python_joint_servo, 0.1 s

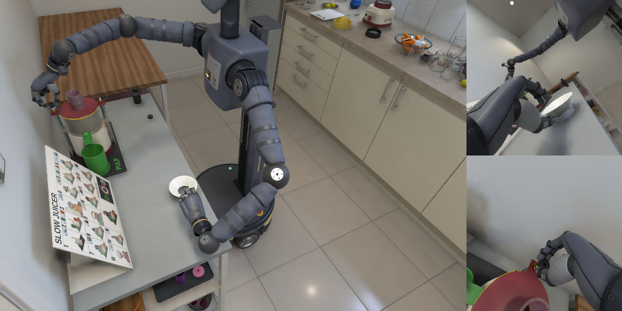R joints 100 23 -96 62 73 -62 45, 742 -139 1027, 3 0 -100, 100 1 3, 15, tips 15 31 124, 23 57 125, 6 64 125, -10 43 56, -22 42 51. L joints 6 57 -22 66 150 -98 -115, 363 340 803, 0 -81 -59, 0 59 -81, 30, tips 15 -24 124, 23 -69 126, 6 -69 125, -10 -40 66, -21 -39 60. Torso joints 657. Base. Camera 559 1033 1718, -34 -63 -69, -90 44 4
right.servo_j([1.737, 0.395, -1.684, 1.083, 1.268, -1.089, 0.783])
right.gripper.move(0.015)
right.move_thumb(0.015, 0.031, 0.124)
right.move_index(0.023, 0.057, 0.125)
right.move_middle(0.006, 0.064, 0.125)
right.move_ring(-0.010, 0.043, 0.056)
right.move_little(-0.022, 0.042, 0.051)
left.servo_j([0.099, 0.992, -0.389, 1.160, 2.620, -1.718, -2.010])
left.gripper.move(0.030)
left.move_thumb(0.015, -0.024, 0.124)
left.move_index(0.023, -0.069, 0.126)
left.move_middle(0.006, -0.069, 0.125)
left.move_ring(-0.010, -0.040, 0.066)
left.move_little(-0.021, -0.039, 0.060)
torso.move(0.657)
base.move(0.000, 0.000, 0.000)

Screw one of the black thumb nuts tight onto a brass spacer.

right.servo_j([1.738, 0.394, -1.683, 1.081, 1.270, -1.091, 0.781])
right.gripper.move(0.000)
right.move_thumb(0.014, 0.045, 0.120)
right.move_index(0.023, 0.056, 0.125)
right.move_middle(0.006, 0.051, 0.119)
right.move_little(-0.021, 0.042, 0.051)
left.move_middle(0.006, -0.070, 0.125)
